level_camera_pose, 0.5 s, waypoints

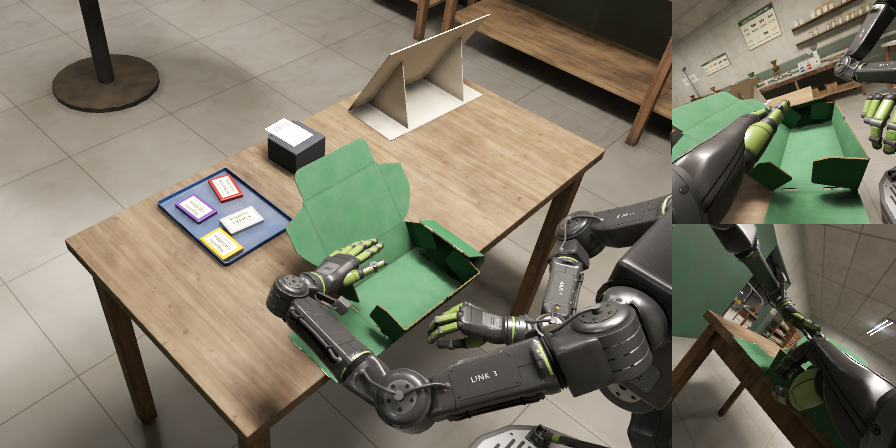R 264 1081 800, -69 71 15, -70 -70 13, 15, tips 15 31 125, 23 61 126, 6 62 125, -10 40 66, -21 39 60. L 103 1017 878, 50 84 23, -38 45 -81, 31, tips 63 -100 76, 26 -142 100, 4 -150 106, -17 -140 102, -40 -112 95. Base. Camera 1921, 3 69 72, 100 -5 0
R566770450431571515430430513015t500500500i500500500m500500500r500500500l500500500 L526754470550584523462545419031t500500500i500500500m500500500r500500500l500500500 B500500500

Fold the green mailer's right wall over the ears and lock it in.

R565769451432572515429430514015 L525763471550584523462545419028t493496498i500499498m500497496r500495495l500489490
